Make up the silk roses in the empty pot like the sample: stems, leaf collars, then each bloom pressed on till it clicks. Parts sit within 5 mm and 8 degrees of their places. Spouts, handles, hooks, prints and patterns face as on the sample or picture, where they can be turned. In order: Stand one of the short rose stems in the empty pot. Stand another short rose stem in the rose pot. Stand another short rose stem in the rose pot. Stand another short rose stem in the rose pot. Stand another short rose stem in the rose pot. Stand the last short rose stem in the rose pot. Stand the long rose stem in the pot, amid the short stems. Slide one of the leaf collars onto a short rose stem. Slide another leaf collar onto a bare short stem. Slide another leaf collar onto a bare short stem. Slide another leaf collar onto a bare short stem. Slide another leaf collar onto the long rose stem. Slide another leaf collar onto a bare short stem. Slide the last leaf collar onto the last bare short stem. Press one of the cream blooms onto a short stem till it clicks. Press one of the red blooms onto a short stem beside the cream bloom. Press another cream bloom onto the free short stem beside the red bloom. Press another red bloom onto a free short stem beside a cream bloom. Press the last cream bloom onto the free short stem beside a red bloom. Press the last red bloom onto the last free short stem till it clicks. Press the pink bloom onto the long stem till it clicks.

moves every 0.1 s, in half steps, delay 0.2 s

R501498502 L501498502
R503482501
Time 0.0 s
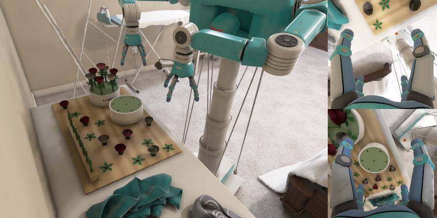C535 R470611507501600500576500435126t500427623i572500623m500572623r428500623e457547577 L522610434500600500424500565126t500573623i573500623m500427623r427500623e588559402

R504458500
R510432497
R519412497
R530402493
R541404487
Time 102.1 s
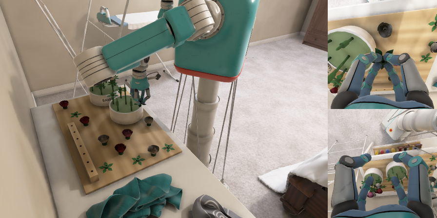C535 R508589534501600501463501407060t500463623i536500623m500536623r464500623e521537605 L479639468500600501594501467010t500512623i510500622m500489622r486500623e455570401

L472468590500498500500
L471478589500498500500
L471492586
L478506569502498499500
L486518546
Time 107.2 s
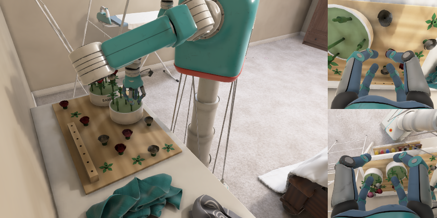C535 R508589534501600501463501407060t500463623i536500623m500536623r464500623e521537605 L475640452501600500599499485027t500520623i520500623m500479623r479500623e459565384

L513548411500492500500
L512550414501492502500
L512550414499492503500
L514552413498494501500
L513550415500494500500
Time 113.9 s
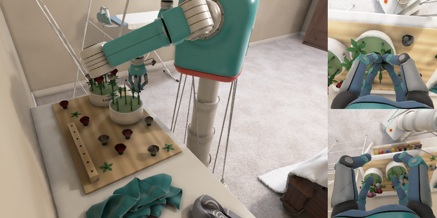C535 R508589534501600501463501407060t500463623i536500623m500536623r464500623e521537605 L477637485500600501599500483008t500511622i508500621m500489622r484500622e454574416

L502502499497500499500i491498495r515498492
L502510504496500497500i492498495r515498492
L503514505i492498495r516498492
L502514504499500498500i492498495r516498491
L502512499i492498496r516498492
L502512499i492498496r516498492
L502510499i492497496r516498492
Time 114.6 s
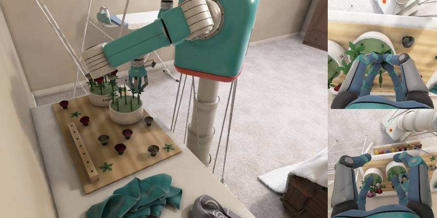C535 R508589534501600501463501407060t500463623i536500623m500536623r464500623e521537605 L477640486501600499599498483008t500511622i508500621m500489622r484500622e455575417

Li492497496r516498492
Li492497495r516497491
Li492497495r516497491
Li492497496r516497491
L500502500i492497496r516497491
L502510499i492497496r516497491
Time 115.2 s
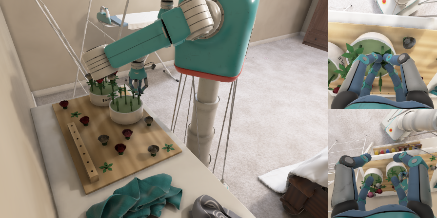C535 R508589534501600501463501407060t500463623i536500623m500536623r464500623e521537605 L477642485501600499599498483008t500511622i508500621m500489622r484500622e455576417

L503514501i492497496r516497491
L502514499i492497496r516497491
L502508499t500494497i496499498m500508496r508499496
L503502501t500499500i499500500m500501500r501500500
Lt500502500i502500500m500498500r499500500
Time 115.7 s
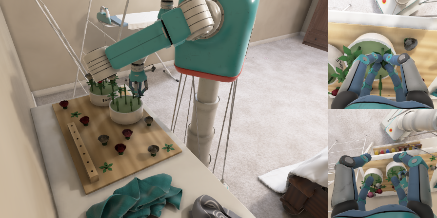C535 R508589534501600501463501407060t500463623i536500623m500536623r464500623e521537605 L477646485501600499599498483009t500511622i509500622m500489622r484500622e456578417

Lt500503500i503500500m500497500r498500500
Lt500504500i504500500m500496500r497500500
Lt500506500i508500500m500493500r494500500
Lt500507501i508500501m500492501r492500501
Lt500507500i507500501m500491501r492500501
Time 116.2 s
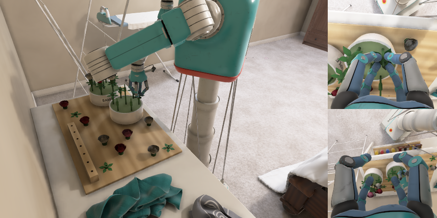C535 R508589534501600501463501407060t500463623i536500623m500536623r464500623e521537605 L477646486501600499599498483017t500516622i513500622m500485622r481500622e456578418

Lt500506501i505500501m500492502r493500501
Li504500501r497500501
L501496497t500502501m500497502r502500501
L501488497t500499500m500500501r504500500
L500472496t500495500i498500500m500504500r506500500
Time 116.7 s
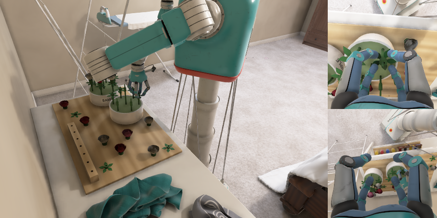C535 R508589534501600501463501407060t500463623i536500623m500536623r464500623e521537605 L477645486501600499599498483032t500523623i521500623m500477623r473500623e456578417

L497450490r506500500
L491442466t500499499m500503499r503500499
L484452436t500495498i491500497m500509497r509500497
L478472412t500500501i499500500m500501500r501500500
L474496401500502500500t500496499i495500498m500505498r506500498
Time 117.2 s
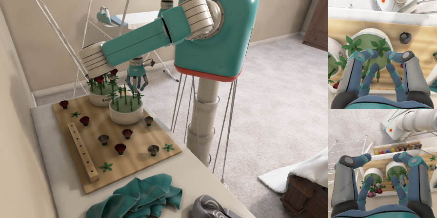C535 R508589534501600501463501407060t500463623i536500623m500536623r464500623e521537605 L475635478501600499599499483023t500519622i518500623m500482622r481500623e453570409

L473514399t500493497i491500496m500509496r510500496
L474526401t500501500i503500501m500498501r499500501
L475532402
L475536402501502502500i507500503
L474538405t500502501
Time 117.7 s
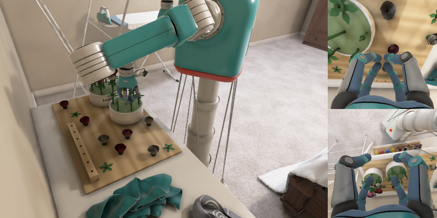C535 R508589534501600501463501407060t500463623i536500623m500536623r464500623e521537605 L467639451501600500598499483017t500516622i515500622m500485622r485500622e460563382

L474542405
L475544407
L475546407
L474546410
L476548409501502502500
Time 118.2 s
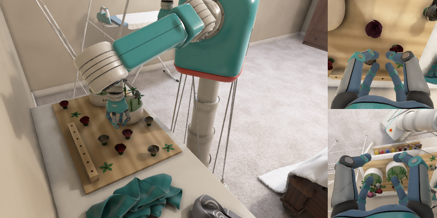C535 R508589534501600501463501407060t500463623i536500623m500536623r464500623e521537605 L460651425501600500598499482022t500518623i518500623m500482623r482500623e471557366

L477548410
L477546415
L481538431
L486528449
L492516468498500501500
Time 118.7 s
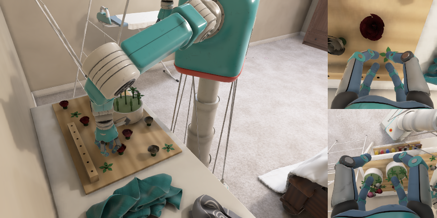C535 R508589534501600501463501407060t500463623i536500623m500536623r464500623e521537605 L454665403500600501598500481022t500518623i518500623m500482623r482500623e477556360

L497506486
hold
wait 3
L501496502
hold
L501498502
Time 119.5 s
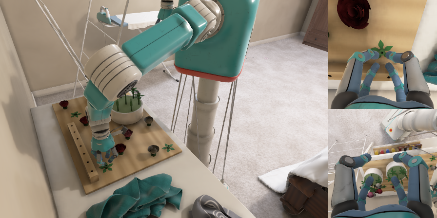C535 R508589534501600501463501407060t500463623i536500623m500536623r464500623e521537605 L452667398500600500598500481022t500518623i518500623m500482623r482500623e477557360

hold
hold
hold
L502512499
L502526499502500499500
L503532501e491522514
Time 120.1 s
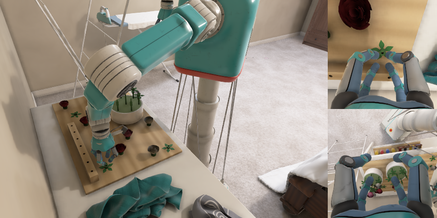C535 R508589534501600501463501407060t500463623i536500623m500536623r464500623e521537605 L452667399500600500598500481022t500518623i518500623m500482623r482500623e477557360

L502530499
L500524500
L502516499
hold
hold
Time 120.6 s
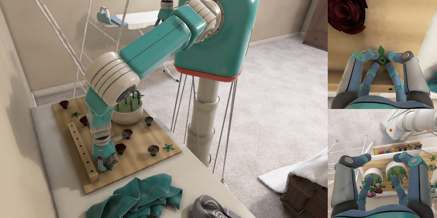C535 R508589534501600501463501407060t500463623i536500623m500536623r464500623e521537605 L452676399500600501598500481022t500518623i518500623m500482623r482500623e476563363

Lt500497500i496500500m500503500r503500500
Lt500496500m500504500r504500500
Lt500496500i495500500
Lt500496500i500500499m500504500r504500500
Lt500496500i501500499m500504500r499500500
Lt500496500m500499500r499500500
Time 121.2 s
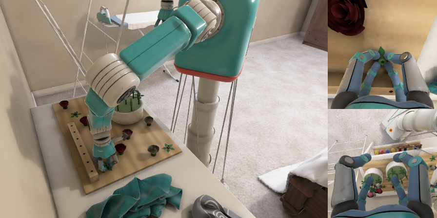C535 R508589534501600501463501407060t500463623i536500623m500536623r464500623e521537605 L452676399500600501598500481014t500513623i517500624m500486623r486500623e476563363

Lt500498499i493500498m500504498r504500498
L502502499t500494496i487500495m500511494r512500495
Lt500491494i482500492m500518490r517500491
Li486500493
L502498499i488500493
L502494499m500515492
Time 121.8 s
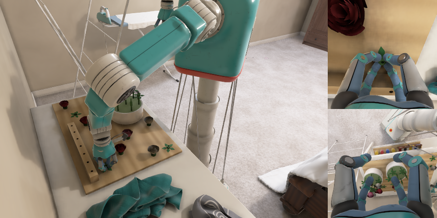C535 R508589534501600501463501407060t500463623i536500623m500536623r464500623e521537605 L452676399500600501598500481010t500511622i511500621m500487622r487500622e476563363

L503484501
L501464511
L503444526
L505432547
L508428566500498500500
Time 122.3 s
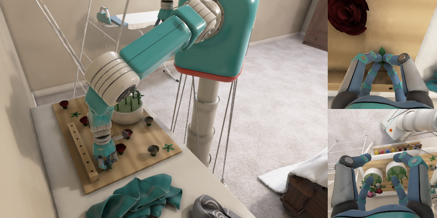C535 R508589534501600501463501407060t500463623i536500623m500536623r464500623e521537605 L452671401500600501598500481010t500511622i511500621m500487622r487500622e476559362

L508428578
L510434581i488499494m500516491r515499492
L512438585
L512440589500498500500
L510444590
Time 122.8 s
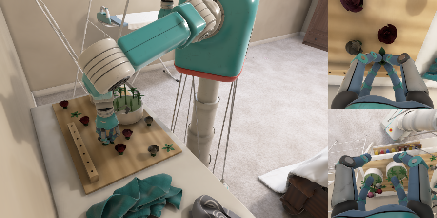C535 R508589534501600501463501407060t500463623i536500623m500536623r464500623e521537605 L455653420500600501598500482010t500511622i511500621m500487622r487500622e471554365

L511446592500498500500
L513448591
L513450591500498500500e457506564
L512454594i488499493m499516491r514499492
L511456596502498499500i488499493m499516491r514499492
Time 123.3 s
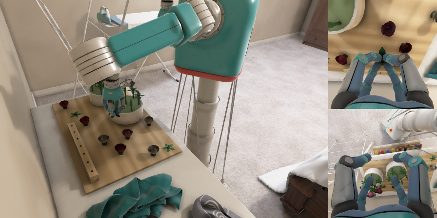C535 R508589534501600501463501407060t500463623i536500623m500536623r464500623e521537605 L457639442500600500599500483010t500511622i511500622m500487622r487500622e463557375

L511460596i488499493m499516491r514499492
L511462596500498500500i488499493m499516491r514499492
L512468594i488499493m499516491r514499492
L511478587i488499493m499516491r514498492
L509488570i488499493m499516491r514498492
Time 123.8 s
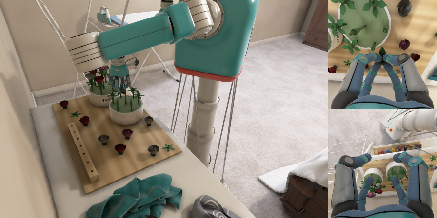C535 R508589534501600501463501407060t500463623i536500623m500536623r464500623e521537605 L460627471500600500599500485010t500511622i511500621m500487622r487500622e451560402

L508494548i488498493m499516491r514498492
L506498524i488498493m499516491r514498492
Li488498493m499516491r514498492
Li488498493m499516491r514498492
Li488498493m499516491r514498492
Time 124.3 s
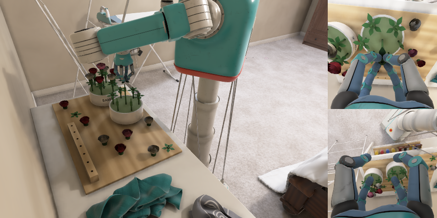C535 R508589534501600501463501407060t500463623i536500623m500536623r464500623e521537605 L462625485500600500599500485010t500511622i511500621m500487622r487500622e450561414

Li488498493m499516491r514498492
Li488498493m499516491r514498492
Li488498493m499516491r514498492
Li488498493m499516491r514498492
L501498497i488498493m499516491r514498492
Li488498493m499516491r514498492
Li488498493m499516491r514498492
Li488498493m498516491r514498492
